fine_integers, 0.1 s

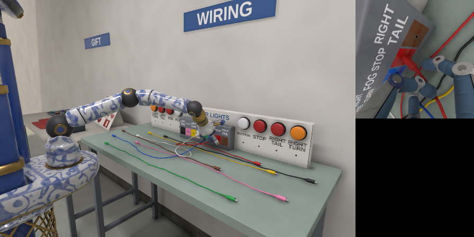R 641 -461 55, 64 -8 -77, -76 9 -64, 30, tips 0 26 112, 21 9 140, -18 8 140. Base. Camera -344 -999 426, 76 61 -22, 62 -78 -1
64145,-46089,5506,-17187,19381,-7034,2988,0,2561,11155,2113,900,14036,-1845,833,14026,0,0,0

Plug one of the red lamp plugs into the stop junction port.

64108,-46084,5499,-17190,19382,-7032,2620,0,2543,11062,1586,790,14520,-1574,825,14505,24,-12,6
